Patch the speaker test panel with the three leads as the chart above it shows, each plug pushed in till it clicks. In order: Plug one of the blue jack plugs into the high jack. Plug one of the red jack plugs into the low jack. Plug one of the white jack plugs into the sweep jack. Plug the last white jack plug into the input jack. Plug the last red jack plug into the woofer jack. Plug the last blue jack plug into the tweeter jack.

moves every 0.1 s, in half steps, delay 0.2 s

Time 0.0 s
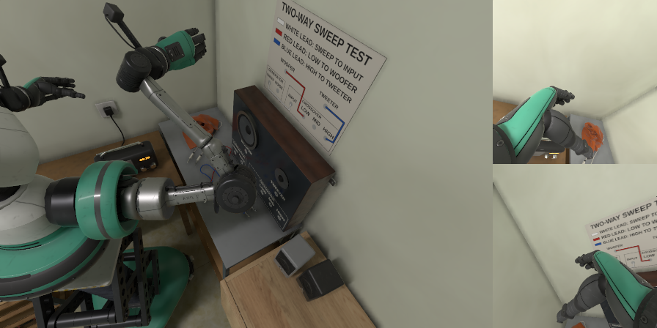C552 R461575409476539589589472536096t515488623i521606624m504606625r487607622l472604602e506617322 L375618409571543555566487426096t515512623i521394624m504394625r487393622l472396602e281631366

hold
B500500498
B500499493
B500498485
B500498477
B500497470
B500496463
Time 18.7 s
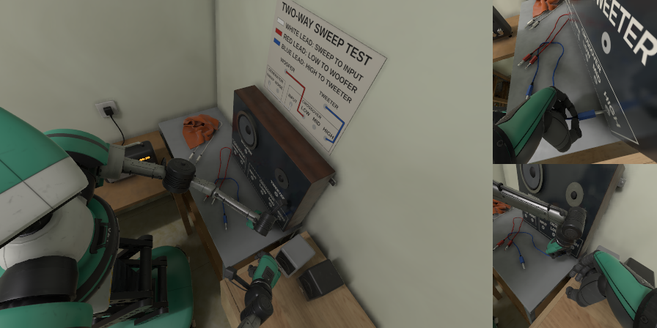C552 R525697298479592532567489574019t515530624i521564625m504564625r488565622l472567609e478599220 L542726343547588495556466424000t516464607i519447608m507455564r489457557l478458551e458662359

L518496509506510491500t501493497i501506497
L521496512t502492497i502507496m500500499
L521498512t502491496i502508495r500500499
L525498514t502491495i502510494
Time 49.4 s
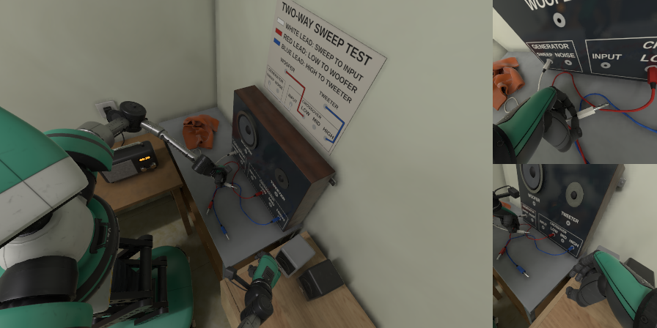C552 R525697298479592532567489574019t515530624i521564625m504564625r488565622l472567609e478599220 L494727391519594473475478406000t517463606i519447607m507455563r490458556l478458551e403655420

L530498488489420494500e559532465
L532504496491426496500e553530466
L533506504493438495500
L528506507495456497500
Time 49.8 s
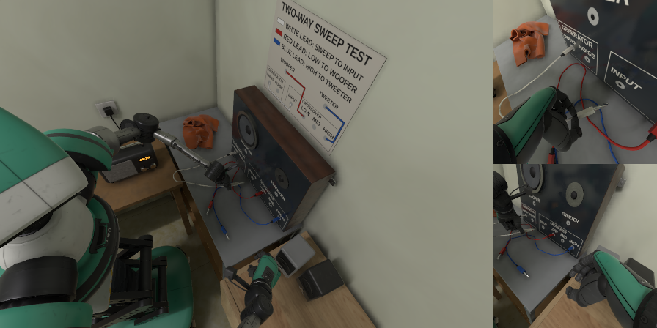C552 R525697298479592532567489574019t515530624i521564625m504564625r488565622l472567609e478599220 L501726388536591480529469409000t517463606i519447607m507455563r490458556l478458551e415662414

L520504508497472496500
L509504506500486498500
L505502503500494498500
hold
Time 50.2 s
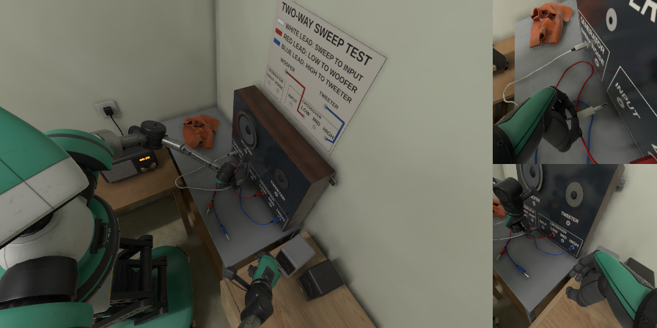C552 R525697298479592532567490574019t515530624i521564625m504564625r488565622l472567609e478599220 L507727390542590489552466422000t517463606i519447607m507455563r490458556l478458551e423666408

hold
hold
L504504499500502500500
L508508500500504500500
L514508501502506498500
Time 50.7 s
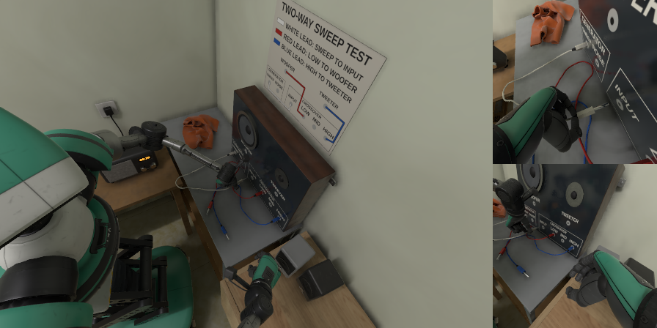C552 R525697298479592532567489574019t515530624i521564625m504564625r488565622l472567609e478599220 L507727390543590490553465423000t517463606i519447607m507455563r490458556l478458551e423667408

L517506503
L517502505
L516500507500502500500
L514496508
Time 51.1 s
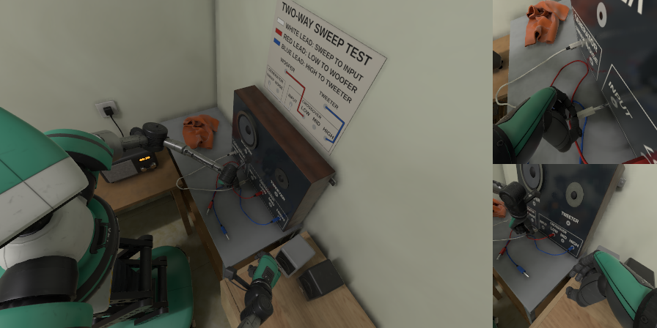C552 R525697298479592532567489574019t515530624i521564625m504564625r488565622l472567609e478599220 L510729390543589489551465421000t517463606i519447607m507455563r490458556l478458551e425667407

L513494506
L509490504503500495500
L507486503506500491500
L505486503508500486500
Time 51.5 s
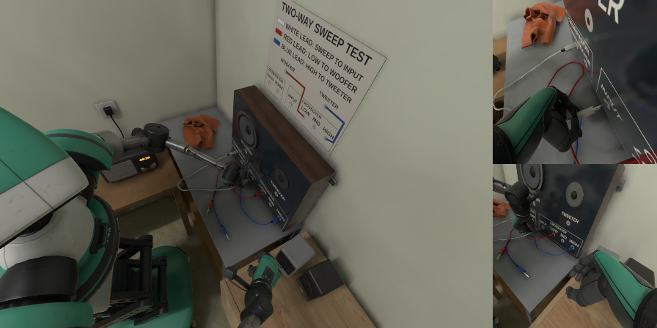C552 R525697298479592532567489574019t515530624i521564625m504564625r488565622l472567609e478599220 L513728392543589488550466420000t517463606i519447607m507455563r490458556l478458551e426667406

L507490503508500486500
L509494504508500488500
L516496507508500488500
L520498510
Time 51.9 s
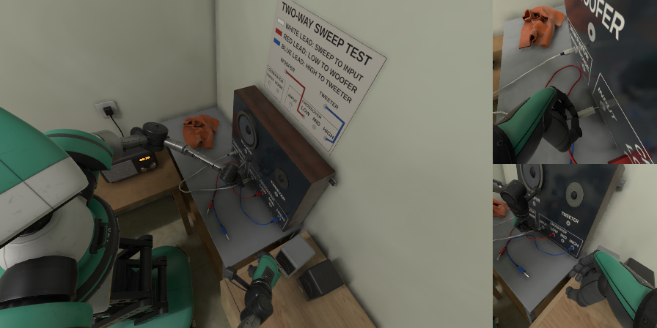C552 R525697298479592532567489574019t515530624i521564625m504564625r488565622l472567609e478599220 L515726393551586493547465419000t517463606i519447607m507455563r490458556l478458551e425667407

L523498512
L523498512
L525496514
L527496513
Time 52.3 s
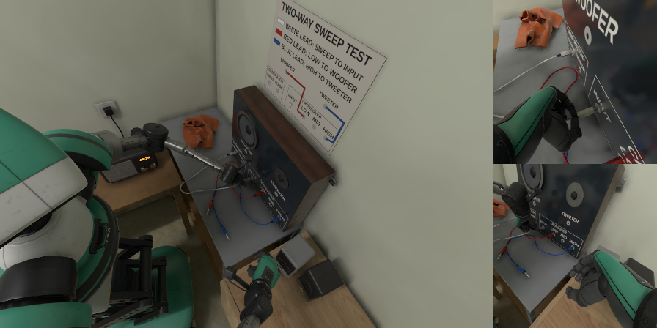C552 R524697298479592532567489574019t515530624i521564625m504564625r488565622l472567609e478599220 L518726394554584495546466418000t517463605i519447608m507455563r490458556l478458551e426667406

L522498510
hold
hold
hold
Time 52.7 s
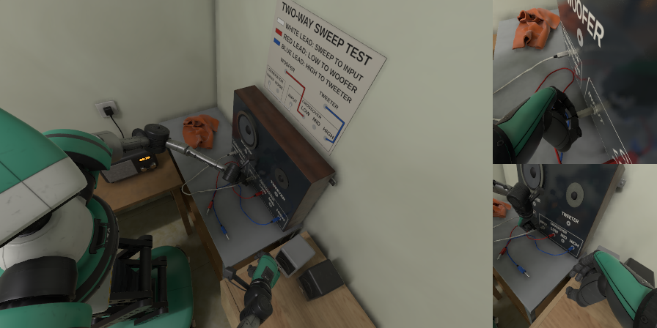C552 R524697298479592532567489574019t515530624i521564625m504564625r488565622l472567609e478599220 L520726395554584495546466418000t517463605i519446607m507455563r490458556l478458551e427667405

hold
L507496503t502493497i502508496m500500501l500500501
L500496500t501499499i500501498m500501505r500501504l500500503e499492504
L498498498t501505502i499493500m500502508r500502508l501502506
L498496498t499507501i498490500m499500506l501502507
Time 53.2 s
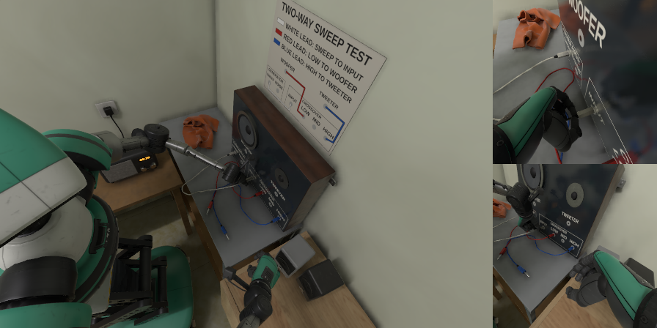C552 R524697298479592532567489574019t515530624i521564625m504564625r488565622l472567609e478599220 L519726395554584495546466418000t518463605i520446608m507455563r490458556l478458551e427667405

L495494497t500508501i498490500m499500506
L489486498500502500500t500504500i499495500m500500505r500500502l501501503
L481474497500510502500m500501503r500500502
L471466497503520504500
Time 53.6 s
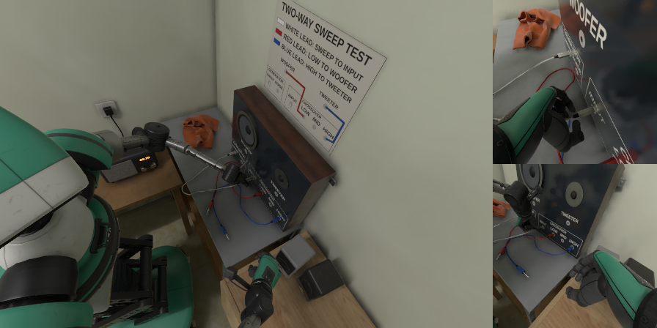C552 R525697298479592532567489574019t515530624i521564625m504564625r488565622l472567609e478599220 L519725395554584495545466418009t517470606i518436608m506456572r490460564l478460558e426666406

L464464492505538503500
L459470489507552505500
L461480489509568506500
L467492488511576506500e442460537
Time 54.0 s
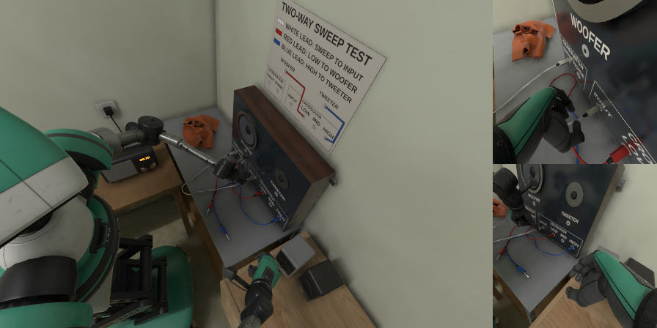C552 R525697298479592532567489574019t515530624i521564625m504564625r488565622l472567609e478599220 L513718393551585487529468410010t518471606i518435608m506457574r490460566l479461559e421663411

L469500487511582504500
L469506485513584504500
L462512481513584502500
L455512478512584498500
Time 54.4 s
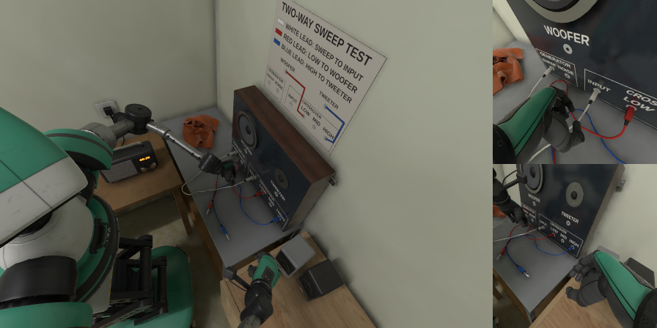C552 R525697298479592532567489574019t515530624i521564625m504564625r488565622l472567609e478599220 L505717390536588470479476405009t518471606i518435608m506457574r490460566l479461559e409656419

L451512475511586496500
L448514473513586493500
L452514474511584494500
L455514478511584492500
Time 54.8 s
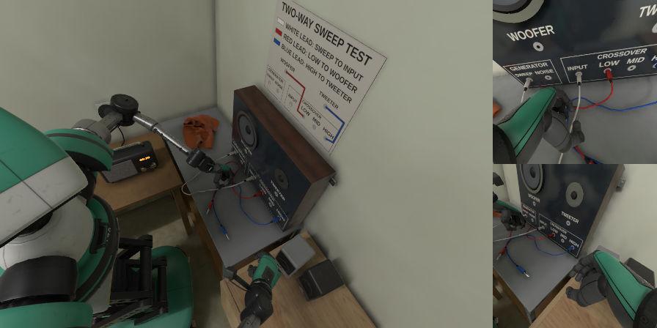C552 R525697298479592532567489574019t515530624i521564625m504564625r488565622l472567609e478599220 L494720384514592463423486437009t518471606i518435608m506457574r490460566l479461559e394647423

L464510482506580491500
L473508485506574491500
L479506488504568491500
L482506489502564491500
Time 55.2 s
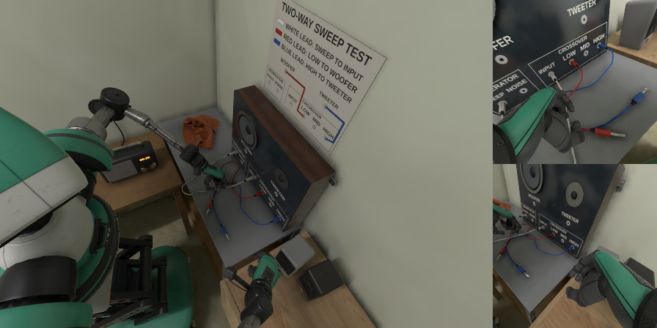C552 R525697298479592532567489574019t515530624i521564625m504564625r488565622l472567609e478599220 L486723381500593464402493481009t518471606i518435608m506457574r490460566l479461559e389644424

L486504492502554491500
L493502493501538494500
L495500495501522496500
L498500498
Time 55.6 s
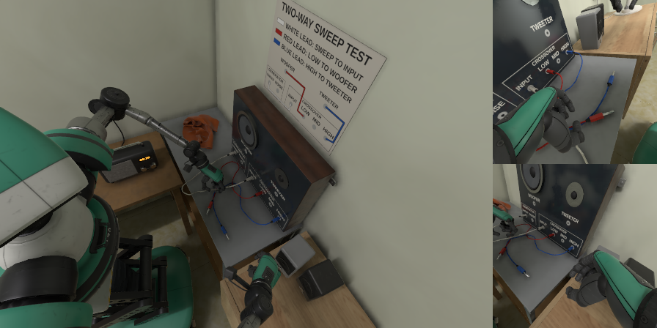C552 R525697298479592532567489574019t515530624i521564625m504564625r488565622l472567609e478599220 L482724379492595468403499522009t518471606i518435608m506457574r490460566l479461559e389643424

hold
hold
L500502498
L499512494
L500524488
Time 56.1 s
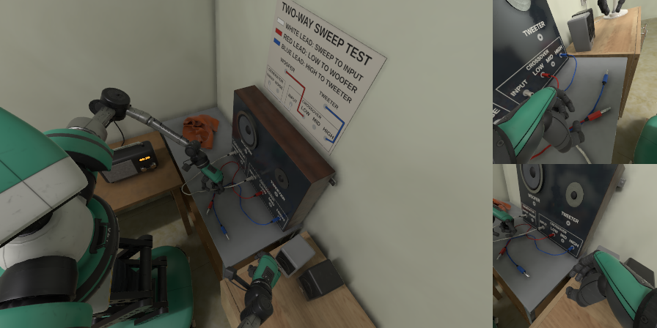C552 R525697298479592532567489574019t515530624i521564625m504564625r488565622l472567609e478599220 L482724379491595469404500528009t518471606i518435608m506457574r490460566l479461559e390644424

L499542482500498500500
L500552480500496500500e522520496
L499552484
L500542492t500497500i500503500
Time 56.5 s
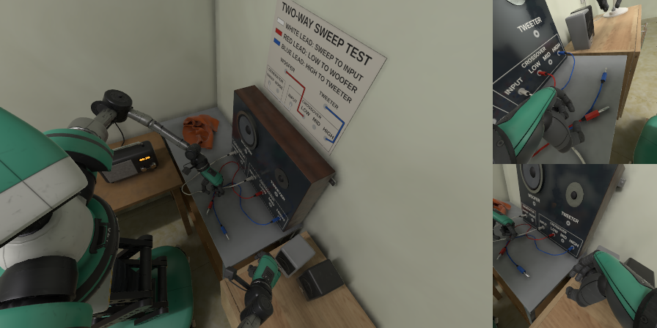C552 R525697298479592532567489574019t515530624i521564625m504564625r488565622l472567609e478599220 L481730376491595469404500527009t518471606i518435608m506457574r490460566l479461559e393647423

L498530498t500495500i501505500
L500516500
L500506500i501505500
Li500505500
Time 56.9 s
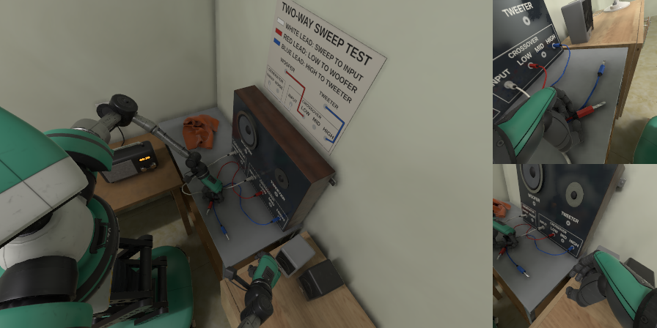C552 R525697298479592532567489574019t515530624i521564625m504564625r488565622l472567609e478599220 L482738374491595469404500526005t518467606i518439608m506457574r490460566l479461559e395650423

Li500505500
Lt499498500i500505500
L498504500t499497500i500505500
Lt499501500
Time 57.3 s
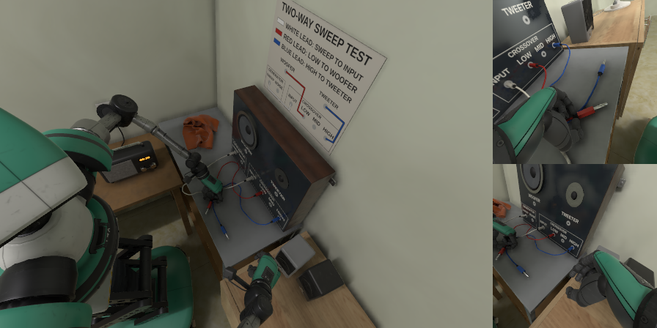C552 R525697298479592532567489574019t515530624i521564625m504564625r488565622l472567609e478599220 L482738374492595469404500526001t518466606i518443608m506457574r490460566l479461559e395650422

Li501505500
Lt500499500i500502499
L496504501t501494498i501504497m500499498r500500498l500499498
L496500501t501490496i501507495m500500497r500500497l500500497
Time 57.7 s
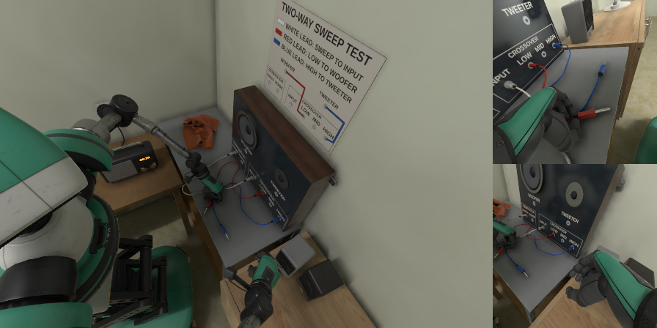C552 R525697298479592532567489574019t515530624i521564625m504564625r488565622l472567609e478599220 L482738374492595469404500526000t517466606i519446608m506457574r490460566l479461559e395650423

L498492500500494502500t501490496i502509495m500500497l501500497
L498480500501486504500m500500497r500500497l501500497
L500470500500480502500t500494498i501506497m500500497r500500497
L498466498500478502500t500497499i499504498m500500497l500500498
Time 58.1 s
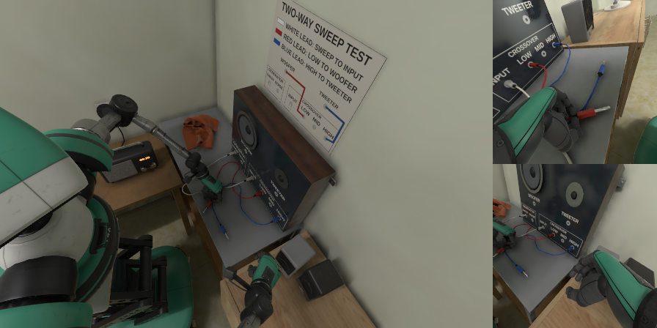C552 R525697298479592532567489574019t515530624i521564625m504564625r488565622l472567609e478599220 L481738374492595469403500525000t518463605i519446607m506457571r490460563l479461557e394650423

L498472498501480504500m500500497r500499497l500500498
L500480500501484504500t501496498i501505497m500500497l500499498
L500490500t501494498i501506497m500500497r500499497l500499498
Lt501496498i501505497r500499498l500499498
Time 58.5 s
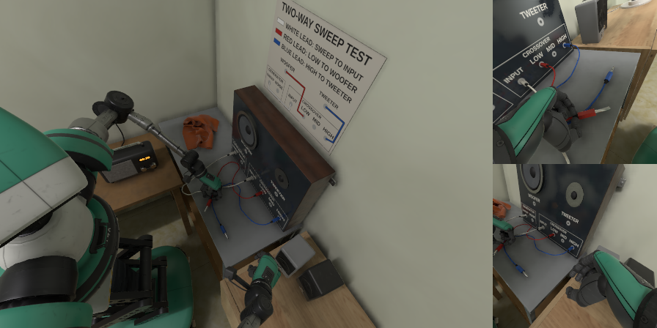C552 R525697298479592532567489574019t515530624i521564625m504564625r488565622l472567609e478599220 L481732374494595469401497511000t517464606i519446608m506457567r490460560l479461554e392646423

Lm500499498
Lr500499499l500499499
L500498500500498500500r500498499
L503494504498492500500
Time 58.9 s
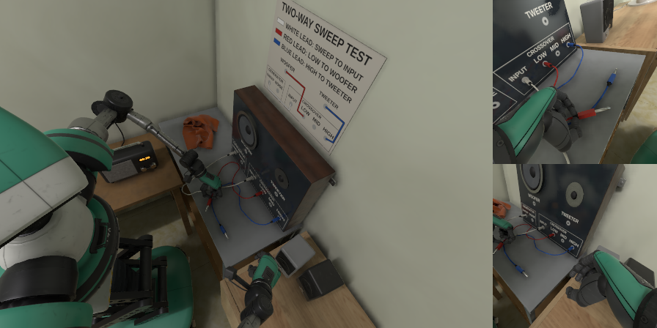C552 R525697298479592532567489574019t515530624i521564625m504564625r488565622l472567609e478599220 L481731374494595469400497507000t518464606i519446608m506456564r490459557l478459552e391646423

L502488510496482501500
L504478520494464503500
L505470528493448505500
L509462537491434508500t501495498
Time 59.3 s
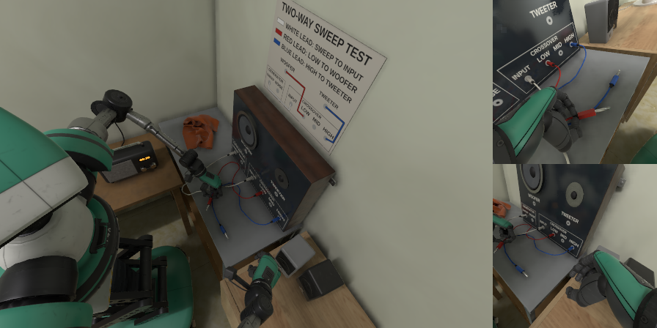C552 R525697298479592532567489574019t515530624i521564625m504564625r488565622l472567609e478599220 L482730375496594467400496501000t518464606i519446608m506456564r490457556l478459551e390645424

L510458541490424510500t501494498i501506497
L510452543490418510500t501493497i501507496
L510452541489418508500t501492496i501508495m500499499
L510454541489418508500t501491496i502509495
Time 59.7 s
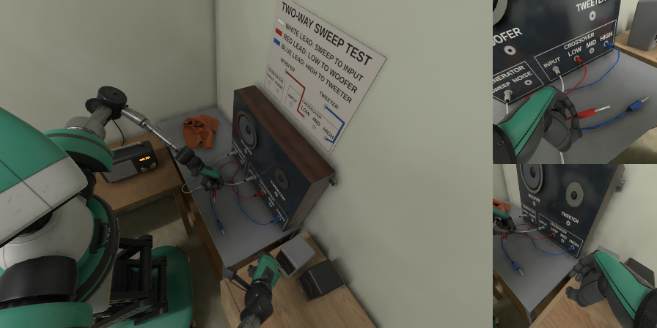C552 R525697298479592532567489574019t515530624i521564625m504564625r488565622l472567609e478599220 L484722382507592462409490460000t518464606i519446608m506456563r490457556l478459551e387642424

L510454541490418510500t501490495i502510494
L511454539488418510500
L511454537488418510500e540512499
L511454537488418510500e548514497
